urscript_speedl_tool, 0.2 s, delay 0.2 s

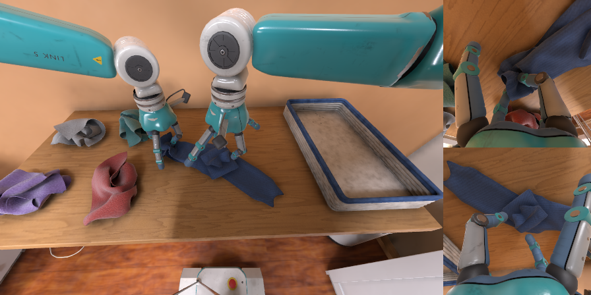R 11 279 253, -1 100 1, -58 -1 81, 46, tips 0 -30 123, 98 0 107, 0 30 123, -98 0 107. L -150 322 304, 1 100 0, 100 -1 1, 2, tips 0 10 122, 75 0 122, 0 -6 123, -75 0 122. Base. Head 0 48. Camera 354, 0 74 67, 100 0 0

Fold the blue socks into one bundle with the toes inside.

speedl(in_tool([-0.025, -0.110, -0.012, -0.01, 0.00, -0.04]), a=5) # right
rq_move(162) # right
set_thumb([0.000, 0.000, 0.000]) # right
set_index([0.000, 0.000, 0.000]) # right
set_middle([0.000, 0.000, 0.000]) # right
set_ring([0.000, 0.000, 0.000]) # right
speedl(in_tool([0.000, 0.000, 0.000, 0.00, 0.00, 0.00]), a=5) # left
rq_move(255) # left
set_thumb([0.000, 0.000, 0.000]) # left
set_index([0.000, 0.000, 0.000]) # left
set_middle([0.000, 0.000, 0.000]) # left
set_ring([0.000, 0.000, 0.000]) # left
set_base([0.000, 0.000, 0.00])
set_head([0.00, 0.00])
